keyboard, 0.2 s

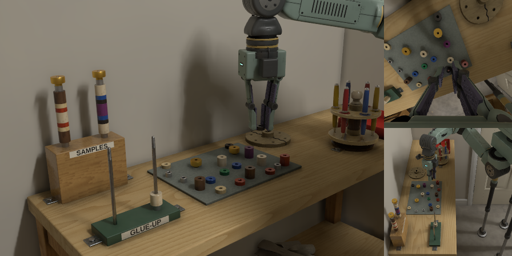R 137 265 877, 0 100 0, 98 0 21, 18. Camera 374, -1 30 95, 100 2 0

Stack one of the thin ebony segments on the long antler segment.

> a30 r13 s29 e1 x18
